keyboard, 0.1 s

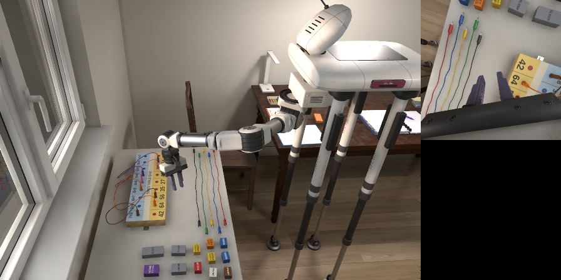R -121 995 1090, 18 95 -24, -79 0 -61, 26. Base. Camera 1907, 1 56 83, 100 -2 0

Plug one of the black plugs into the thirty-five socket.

> d15 f8 s12 k4 e5 l2
